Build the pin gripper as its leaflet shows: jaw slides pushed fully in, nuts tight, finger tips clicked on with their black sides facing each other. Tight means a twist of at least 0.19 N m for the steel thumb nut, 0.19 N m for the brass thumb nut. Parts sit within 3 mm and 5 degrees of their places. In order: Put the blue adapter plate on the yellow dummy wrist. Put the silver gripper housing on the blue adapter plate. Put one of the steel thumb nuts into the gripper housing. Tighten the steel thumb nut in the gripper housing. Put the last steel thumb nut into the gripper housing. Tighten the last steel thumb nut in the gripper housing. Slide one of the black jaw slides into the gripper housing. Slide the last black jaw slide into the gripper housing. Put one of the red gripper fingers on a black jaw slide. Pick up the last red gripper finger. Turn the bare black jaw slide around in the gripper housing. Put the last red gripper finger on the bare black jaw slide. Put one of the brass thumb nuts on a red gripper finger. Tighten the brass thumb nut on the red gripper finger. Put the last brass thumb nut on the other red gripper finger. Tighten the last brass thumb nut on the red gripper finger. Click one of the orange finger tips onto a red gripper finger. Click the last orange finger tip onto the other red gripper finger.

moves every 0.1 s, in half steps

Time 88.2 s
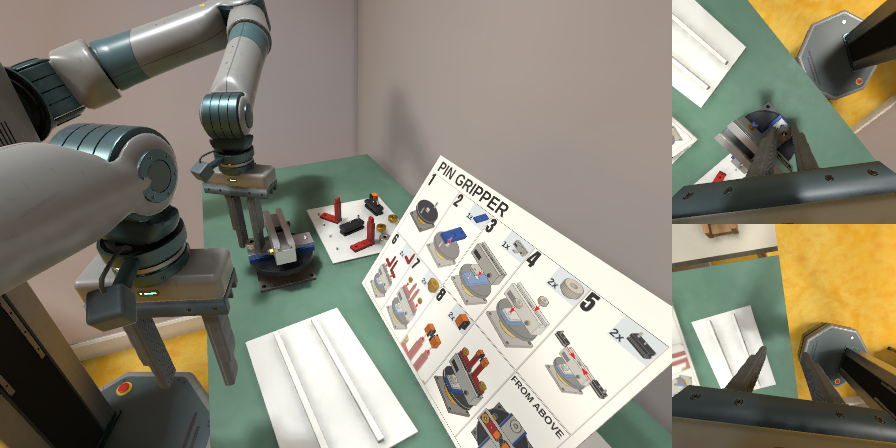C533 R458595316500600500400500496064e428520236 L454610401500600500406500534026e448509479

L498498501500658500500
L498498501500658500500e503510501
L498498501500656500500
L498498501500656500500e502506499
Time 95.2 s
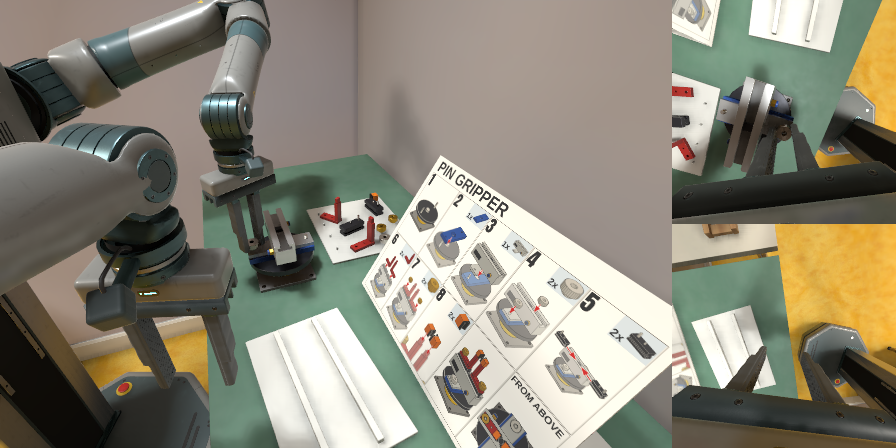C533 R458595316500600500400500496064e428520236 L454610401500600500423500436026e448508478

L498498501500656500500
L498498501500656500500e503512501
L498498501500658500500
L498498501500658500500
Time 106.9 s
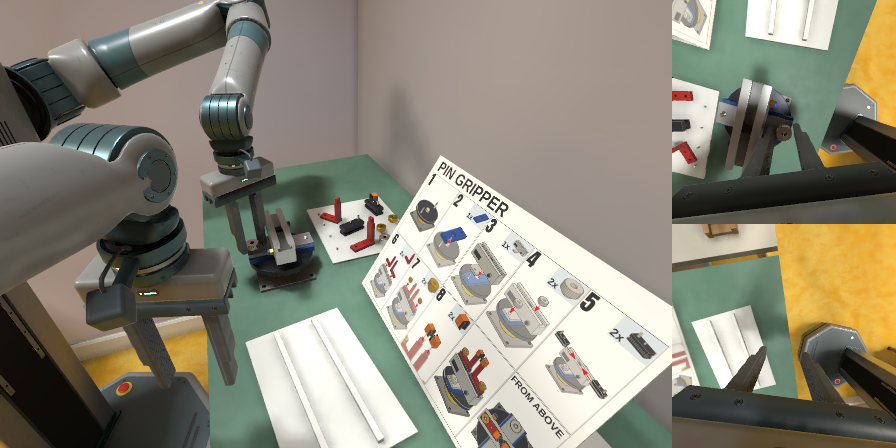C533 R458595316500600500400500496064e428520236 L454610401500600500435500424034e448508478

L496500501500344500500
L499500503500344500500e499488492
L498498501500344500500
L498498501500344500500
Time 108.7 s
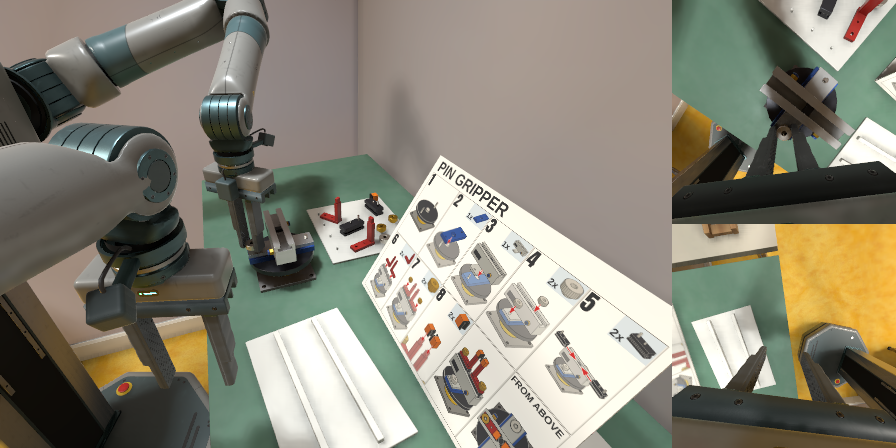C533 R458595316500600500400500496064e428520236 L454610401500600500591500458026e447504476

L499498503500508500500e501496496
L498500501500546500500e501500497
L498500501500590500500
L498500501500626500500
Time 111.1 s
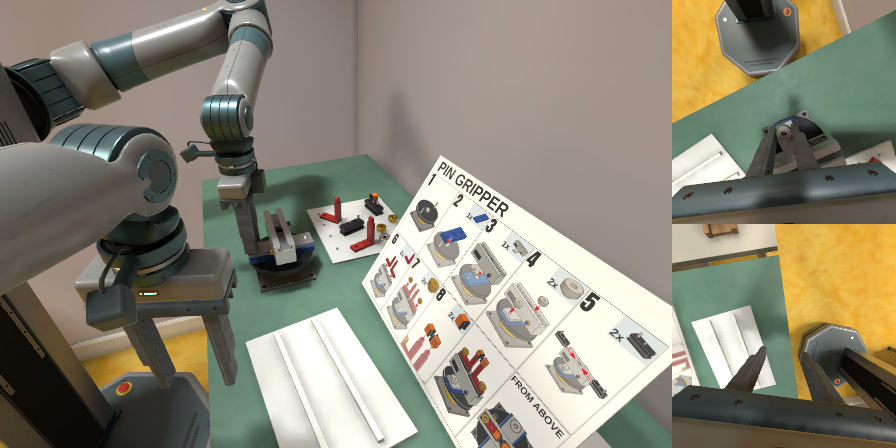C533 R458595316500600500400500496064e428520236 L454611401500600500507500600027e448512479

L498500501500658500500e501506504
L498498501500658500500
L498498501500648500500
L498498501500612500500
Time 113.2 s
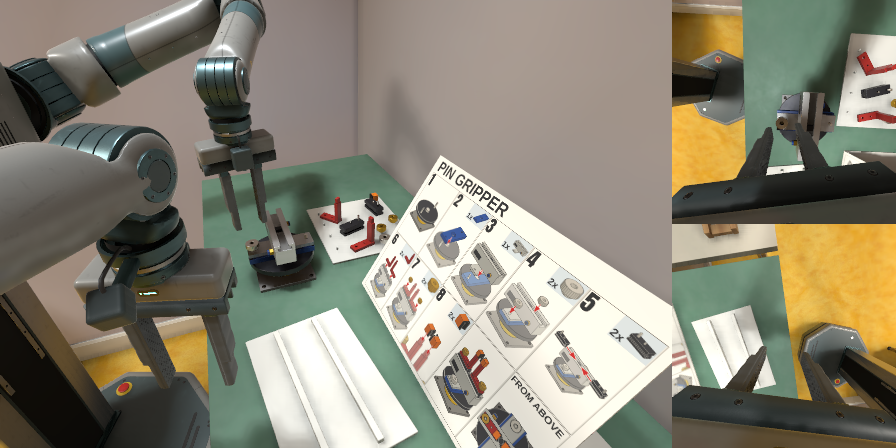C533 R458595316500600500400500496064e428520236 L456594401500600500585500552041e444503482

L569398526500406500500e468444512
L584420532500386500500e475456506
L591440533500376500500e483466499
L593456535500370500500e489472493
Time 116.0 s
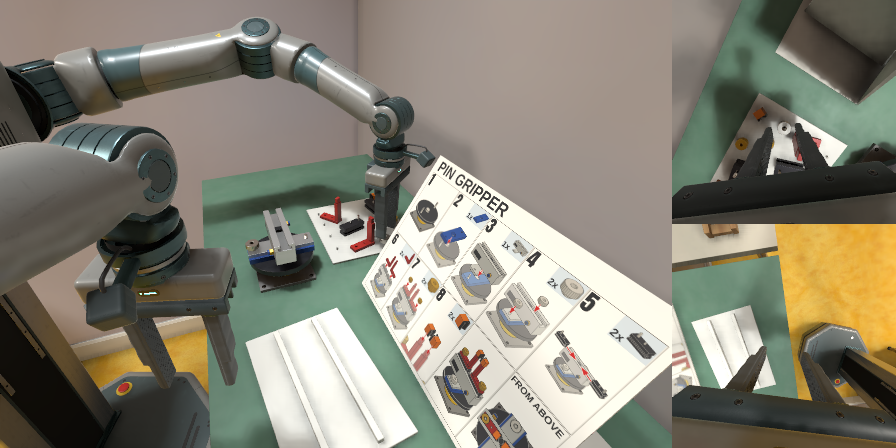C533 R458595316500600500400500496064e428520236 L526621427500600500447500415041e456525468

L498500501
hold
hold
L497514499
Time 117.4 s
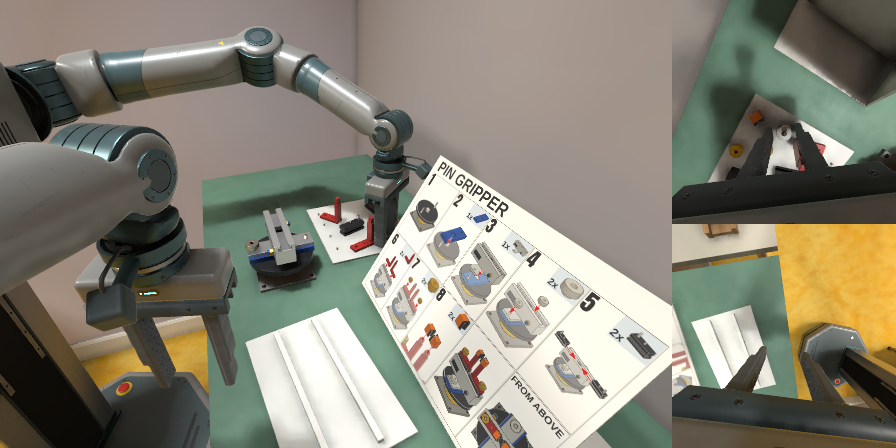C533 R458595316500600500400500496064e428520236 L526627427500600500447500415041e457529467

hold
hold
L496490501
L496476501
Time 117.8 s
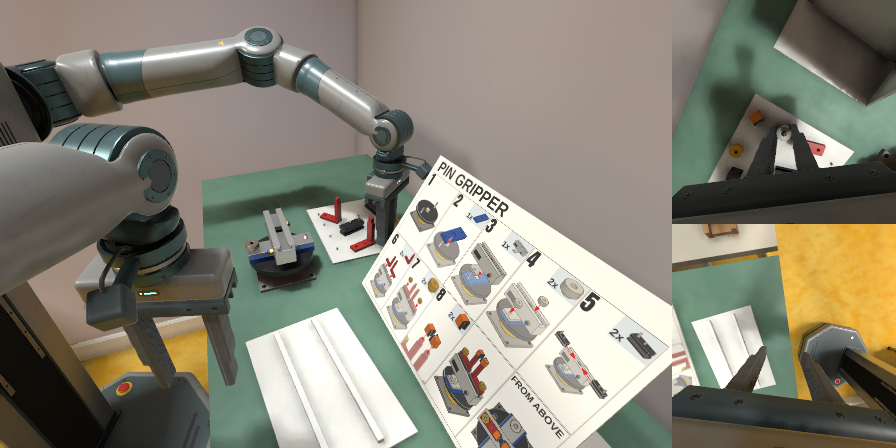C533 R458595316500600500400500496064e428520236 L526627427500600500447500415026e457529467

L498454501
L498428501e494460500
L493404498500490500500
L486382496500472500500
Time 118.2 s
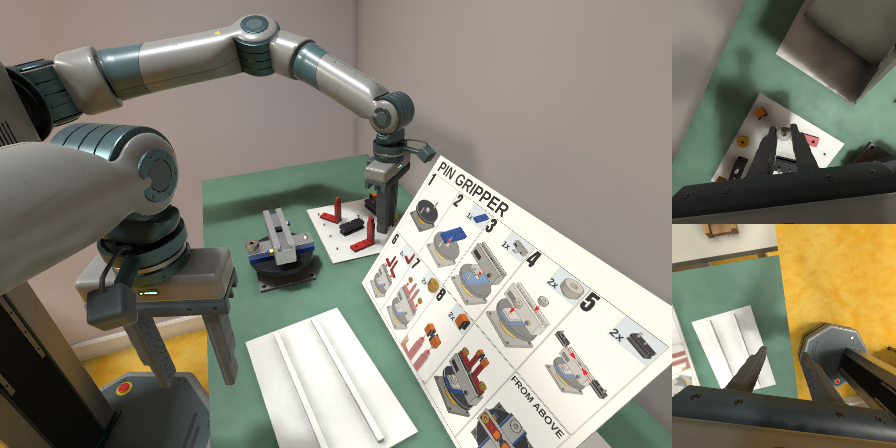C533 R458595316500600500400500496064e428519236 L526616427500600500449500414026e456523468

L472374492500446500500
L458378486500418500500e476412510
L439392480500396500500e471406509
L424408474501384502500e467408509
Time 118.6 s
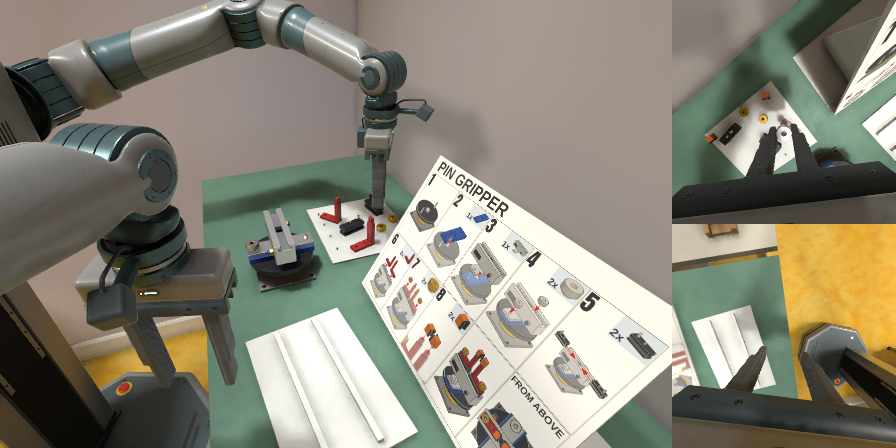C533 R458595316500600500400500496064e428519236 L520598424501600500489500401026e452510471

L410426468499378503500e464414512
L398442466499376503500e463418510
L391460464499374503500e464422505
L386478461499374503500e465424497
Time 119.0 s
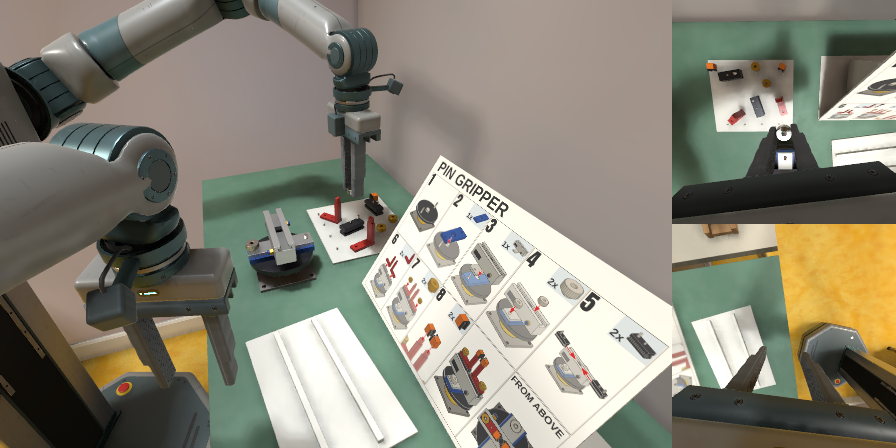C533 R458595316500600500400500496064e428519236 L505589419501600500552500415026e445495473

L385498462501374502500
L386516461501374502500
L394536465500382500500
L408554471498398501500e499492490
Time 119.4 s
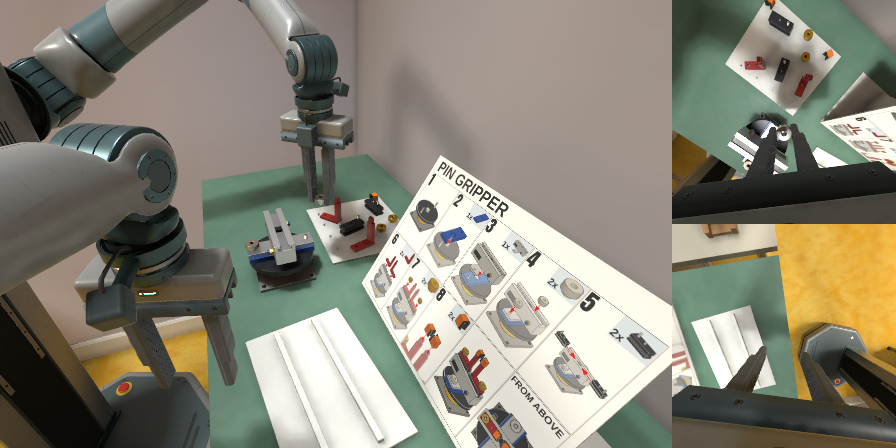C533 R458595316500600500400500496064e428519236 L488592412500600501593500464026e441485471

L429564477498422501500e515528501
L453568486498448501500e526556515
L474562492498470501500e526560517
L486550496e524558515
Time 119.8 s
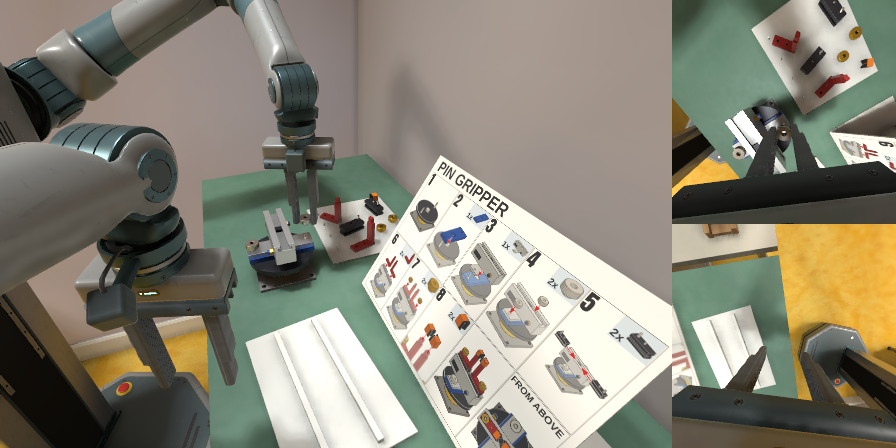C533 R458595316500600500400500496064e428520236 L481602410500600500600500492026e443489472

L493534498e518544511
Le511530507
hold
hold
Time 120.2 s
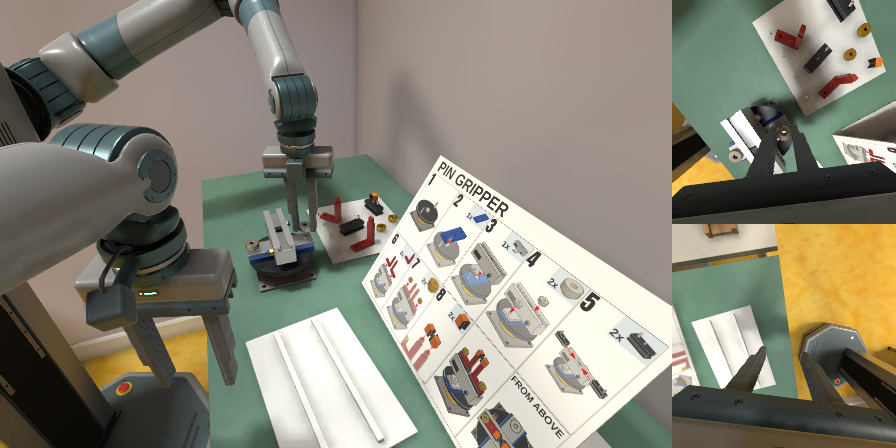C533 R458595316500600500400500496064e428520236 L481606410500600500600500493026e445494473

hold
hold
L497506503e507514502
L497514503e509524508
L497520503e512536511
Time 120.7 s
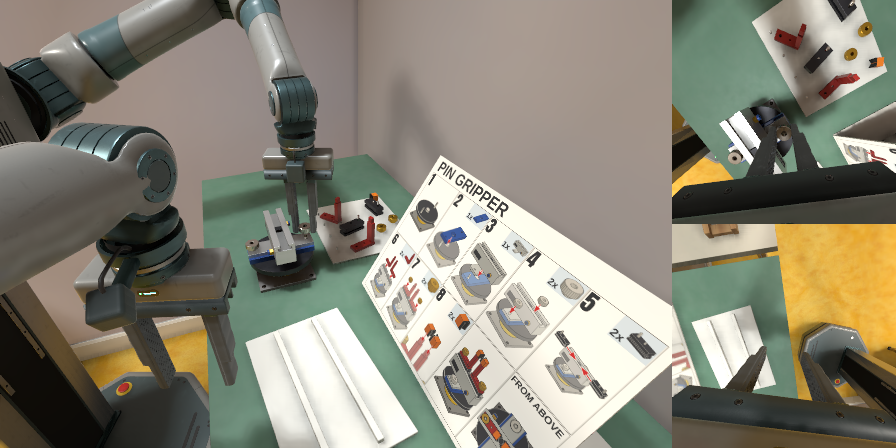C533 R458595316500600500400500496064e428519236 L481607410500600500600500493026e445495474

L497520503e511536509
L499514503e509528508
Le507518502
hold
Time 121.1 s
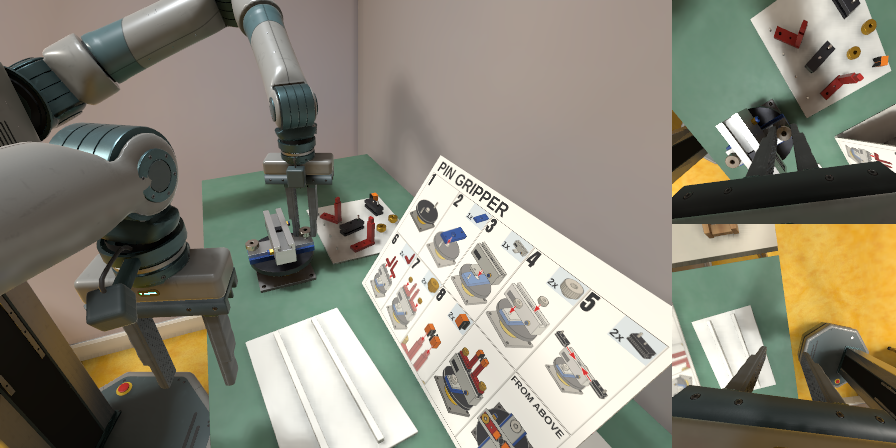C533 R458595316500600500400500496064e428519236 L481609410500600500600500493026e446499476

hold
hold
L498502501500546500500
L498502501500592500500e507546521
L498502501500630500500
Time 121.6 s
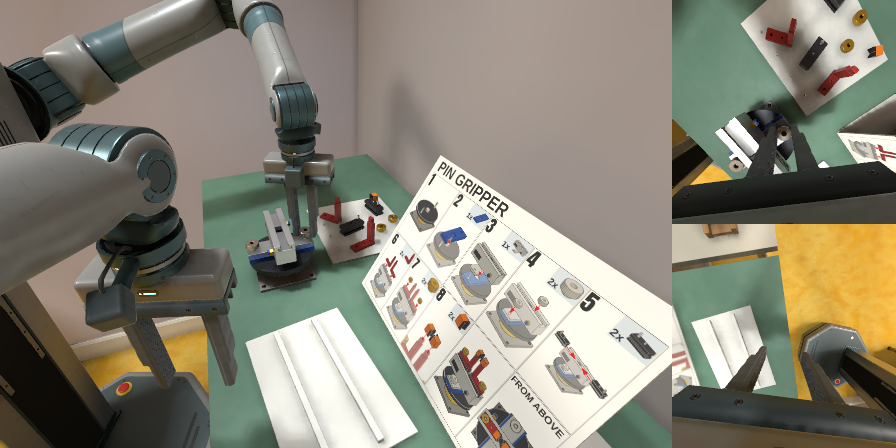C533 R458595315500600500400500496064e428519236 L481609410500600500597500476026e446501477

L498502501500648500500
L498502501500654500500
L498502501500656500500e504534513
L498502501500658500500
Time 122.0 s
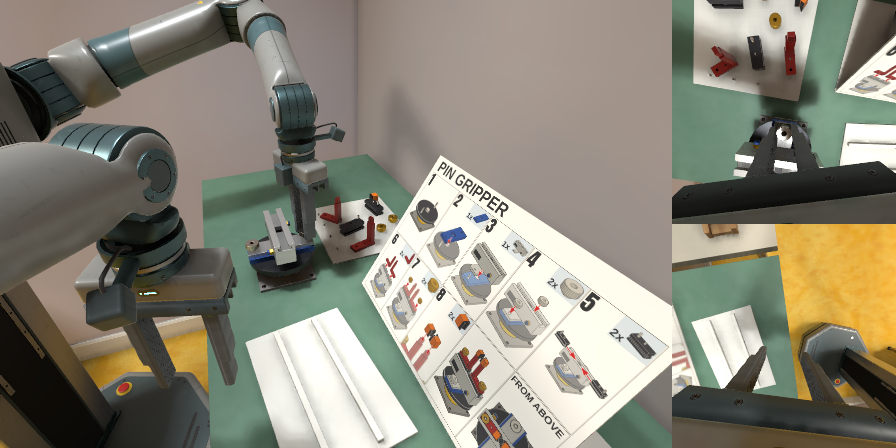C533 R458595316500600500400500496064e428520236 L481609410500600500551500414026e447508480

L498502501500658500500
L498502501500658500500e504522505
L498502501500658500500
L498502501500658500500
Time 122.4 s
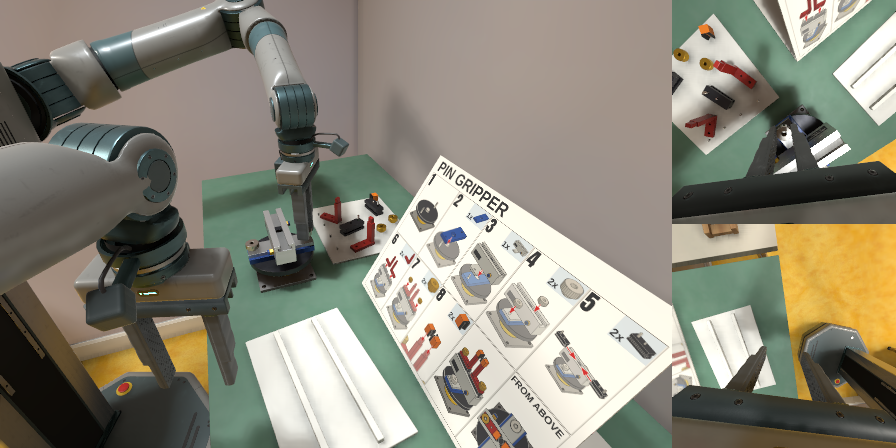C533 R458595316500600500400500496064e428520236 L481609410500600500471500404026e447511482

L498502501500658500500e504522505
L498502501500658500500
L498502501500658500500
L498502501500658500500e503520503
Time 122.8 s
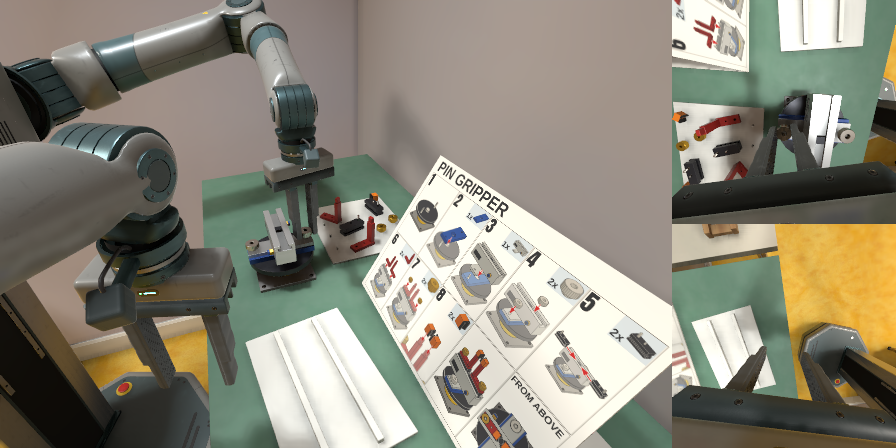C533 R458595316500600500400500496064e428519236 L481609410500600500409500458026e447514483

L496502501500656500500
L496502501500656500500e503516501
L496502501500658500500
L496502501500658500500e503516501
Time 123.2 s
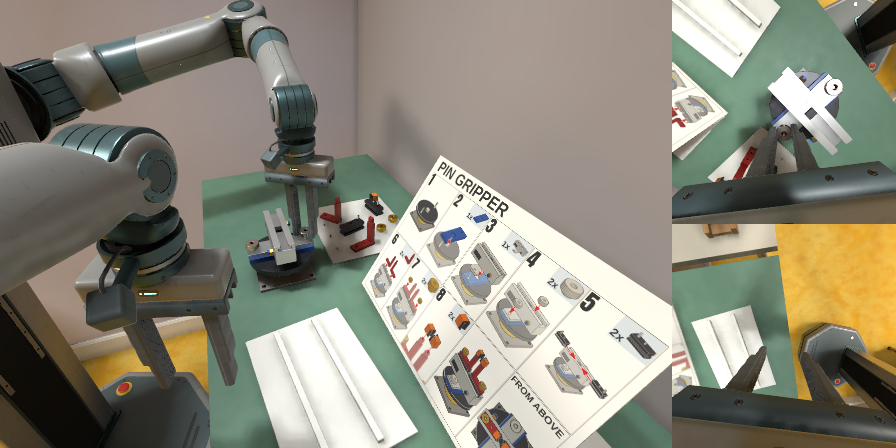C533 R458595316500600500400500496064e428520236 L481609410500600500408500538026e447517484

L496502501500658500500
L496502501500658500500
L496502501500658500500e503516501
L496502501500658500500
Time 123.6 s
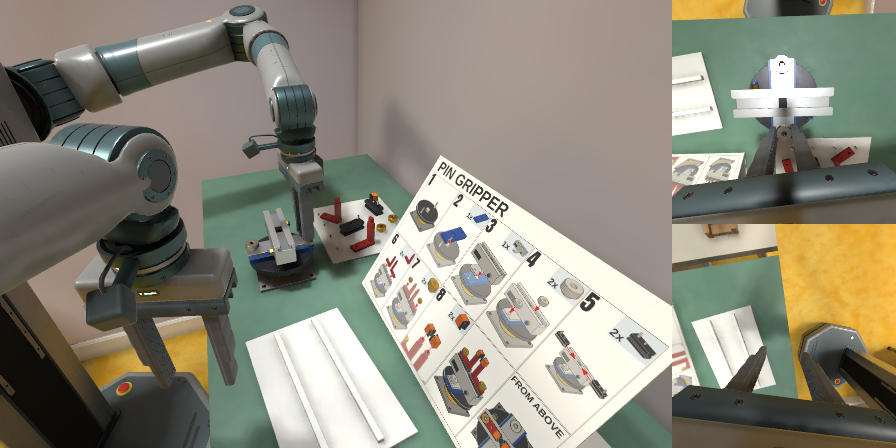C533 R458595316500600500400500496064e428520236 L481609410500600500466500594026e447519485

L496502501500658500500
L498502501500658500500e504516499
L498502501500650500500
L498502501500612500500
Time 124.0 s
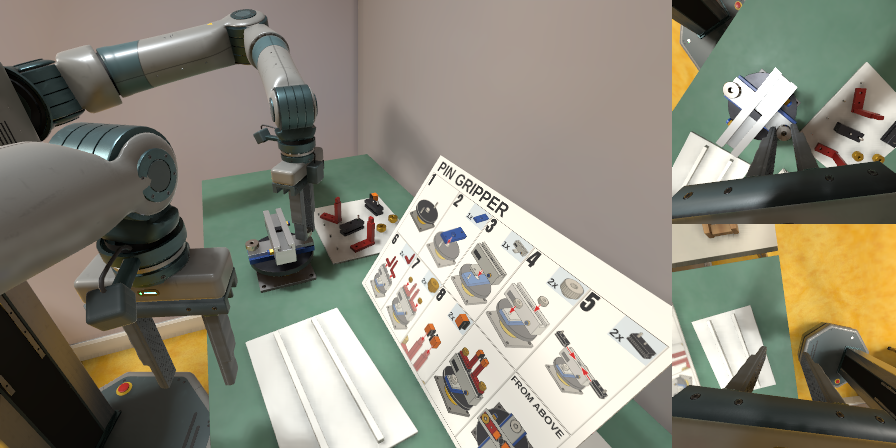C533 R458595316500600500400500496064e428519236 L481609410500600500547500588026e447521485

hold
hold
hold
hold
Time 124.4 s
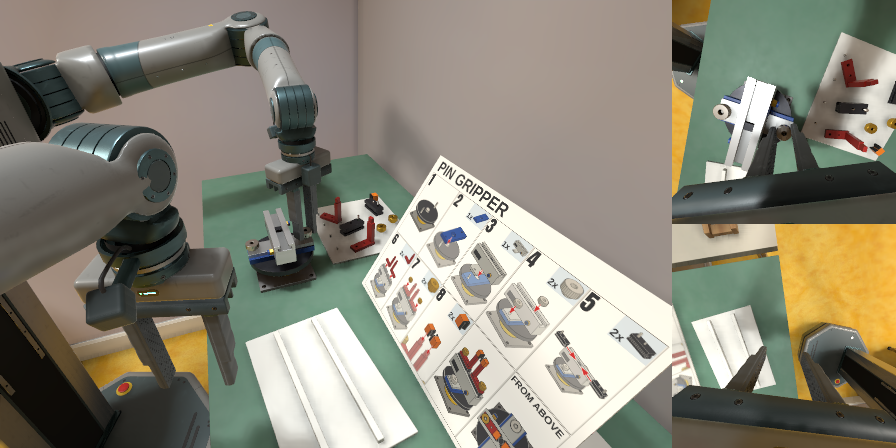C533 R458595316500600500400500496064e428519236 L481610410500600500569500572026e447522486

hold
L496502501500502500510
L496502501500502500509
hold
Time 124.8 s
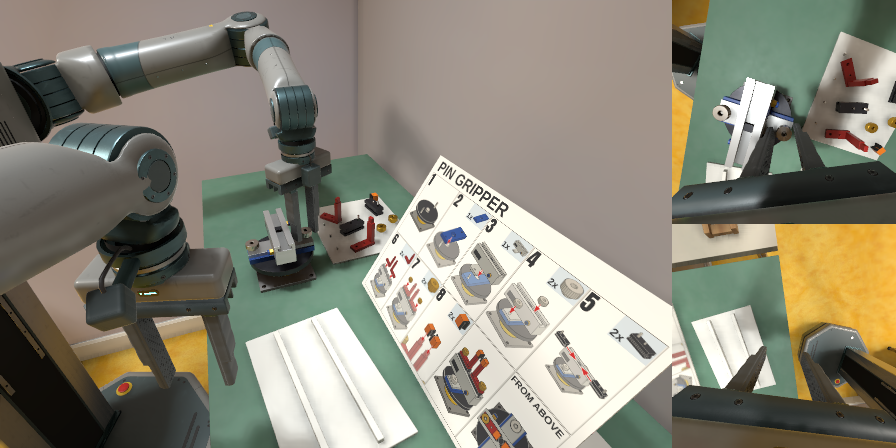C533 R458595316500600500400500496064e428520236 L481610410500600500570500571035e447522486

L498498501
L498498501500492500500
L498498501500454500500e502492493
L498498501500408500500
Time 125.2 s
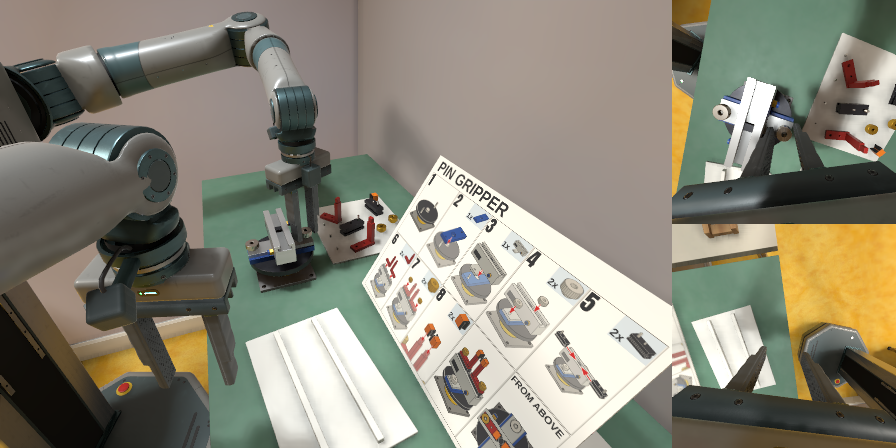C533 R458595316500600500400500496064e428519236 L481610410500600500566500575035e447522486

L498498501500372500500
L498496501502354499500e502488493
L498498501502348499500
L498498501502346499500e503486491
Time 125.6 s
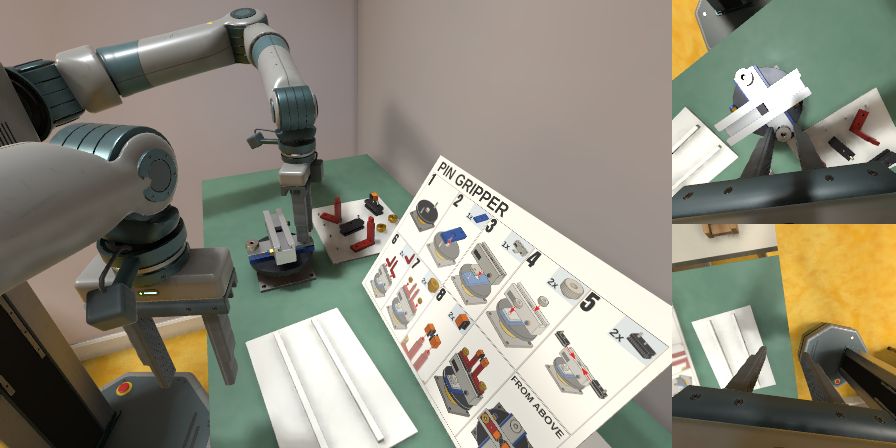C533 R458595316500600500400500496064e428520236 L481610410500600500501500600035e447520485

L498498501500344500500
L498498501500344500500e502488493
L498498501500344500500
L498498501500344500500e501486491
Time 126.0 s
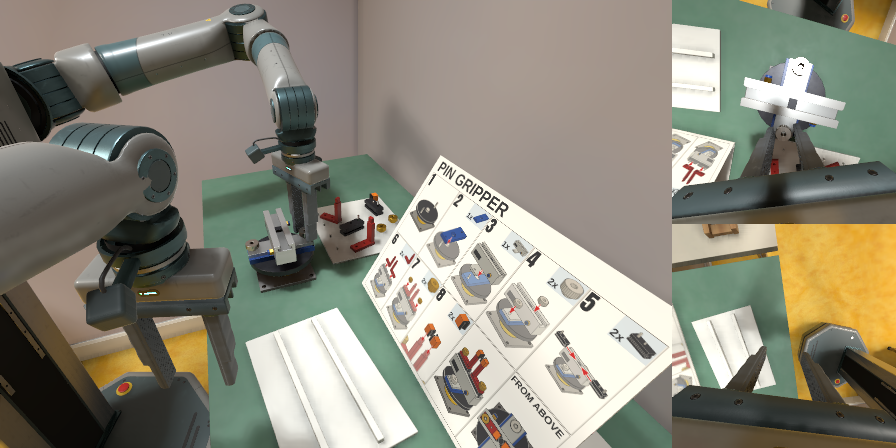C533 R458595316500600500400500496064e428519236 L481610410499600500427500568035e447518484

L498496501500344500500
L498496501500344500500
L498498501500344500500e501486491
L498498501500344500500
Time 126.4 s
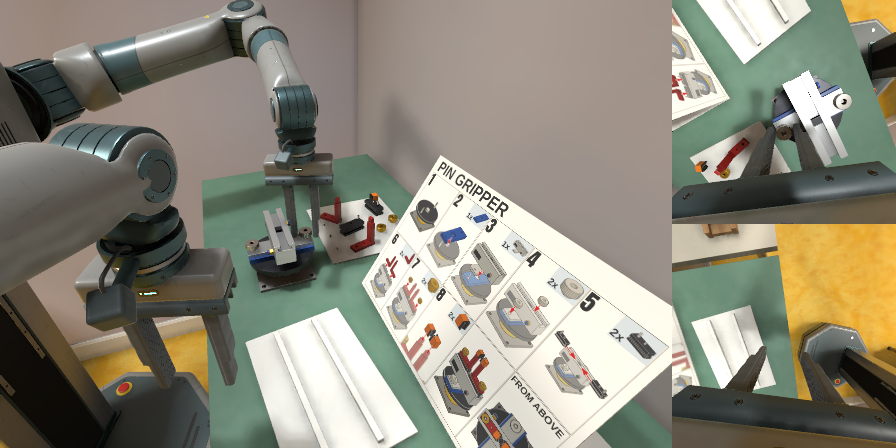C533 R458595316500600500400500496064e428520236 L481610410500600500400500492035e447516484

L498498501500344500500
L498498501500344500500e503484489
L498498501500344500500
L498498501500344500500
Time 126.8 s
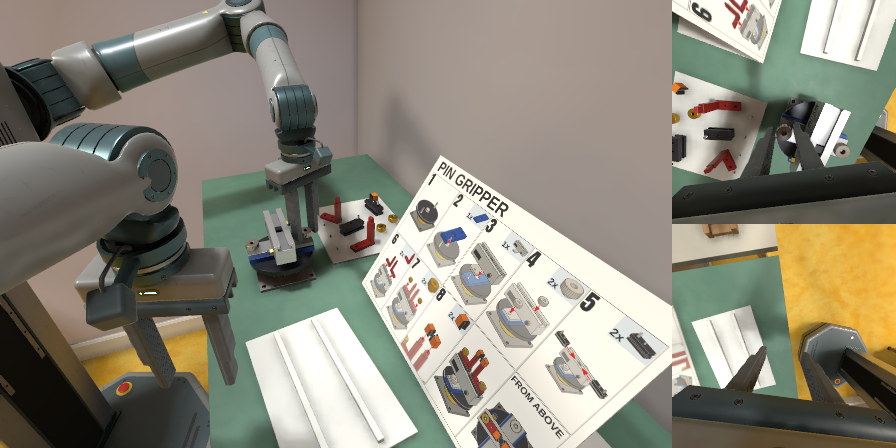C533 R458595316500600500400500496064e428519236 L481610410500600500439500421035e447513483

L498498501500344500500e502482487
L498498501500344500500
L498498501500344500500
L498498501500344500500e501480485
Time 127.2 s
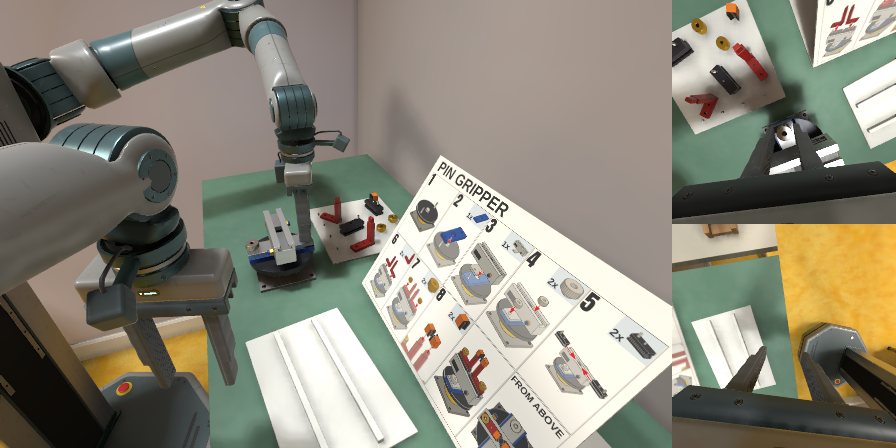C533 R458595316500600500400500496064e428519236 L481610410500600500518500402035e447510481

L498498501500344500500
L498496501500344500500e501476483
L498498501500342500500
L498498501500350500500
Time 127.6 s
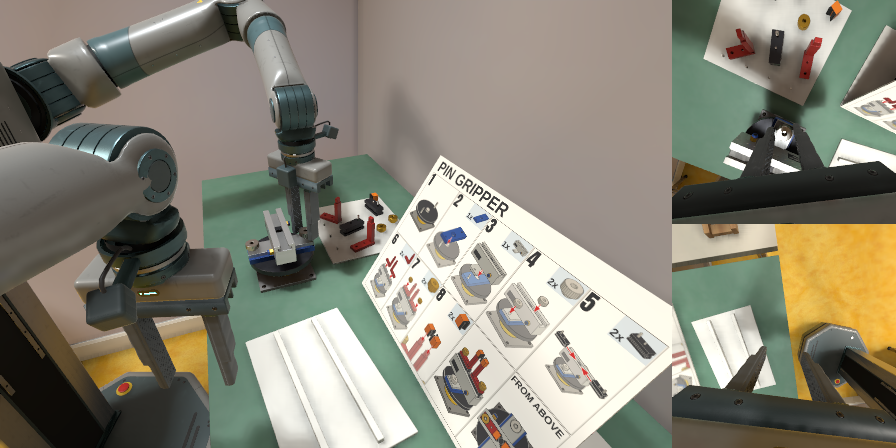C533 R458595316500600500400500496064e428520236 L481610410500600500585500447035e447506479

L498498501500390500500e501486489
L498498501500436500500
hold
hold
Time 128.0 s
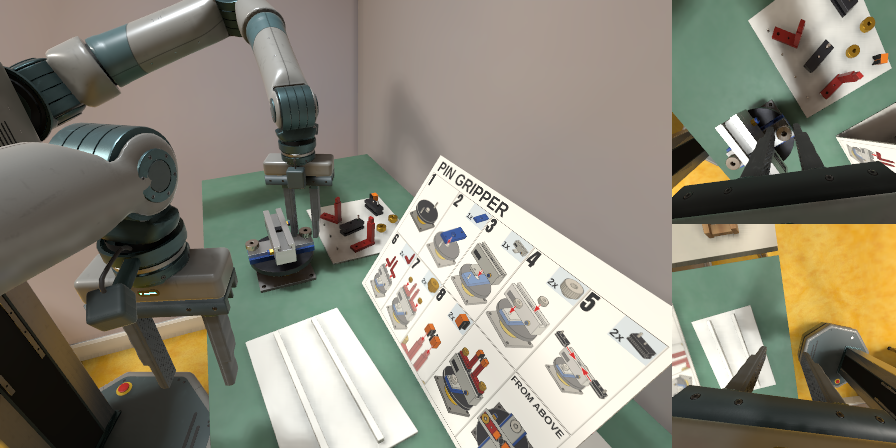C533 R458595316500600500400500496064e428520236 L481610410500600500600500492035e447504478

hold
hold
L496498501499500498466
hold
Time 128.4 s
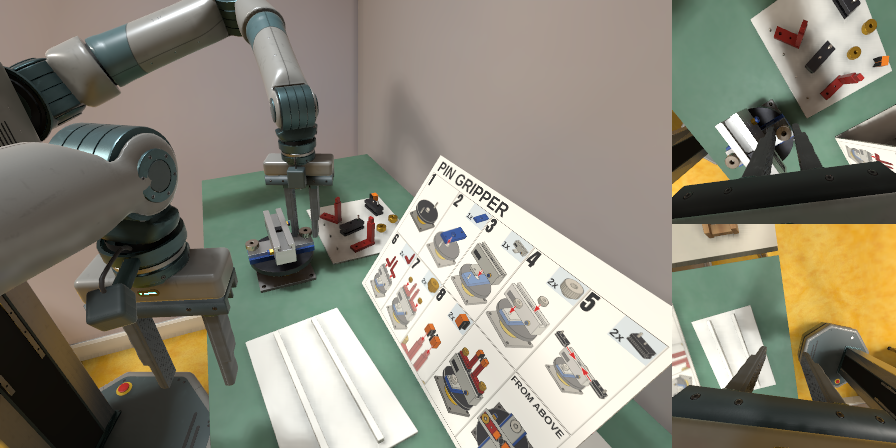C533 R458595316500600500400500496064e428520236 L481610410500600500600500493026e447504478

hold
hold
L498498501500506500500
L498498501500546500500
L498498501500590500500e504518505
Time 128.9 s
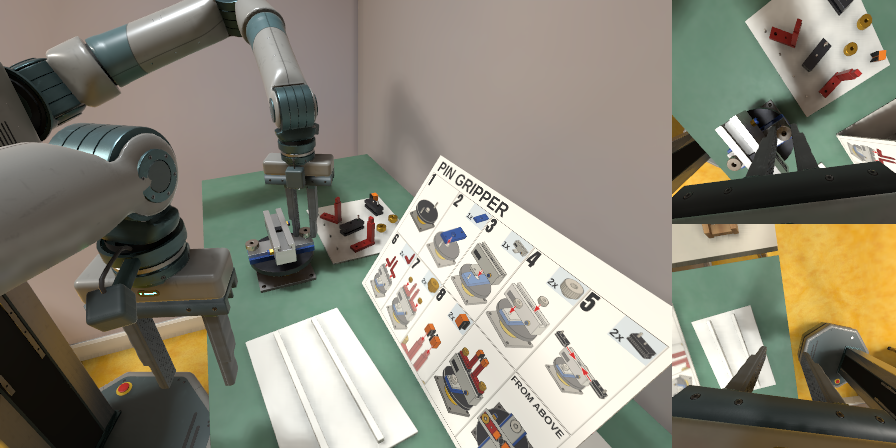C533 R458595316500600500400500496064e428520236 L481610410500600500598500482026e446504478

L498498501500628500500
L498498501500646500500e503524510
L498498501500652500500
L498498501500654500500e503524510
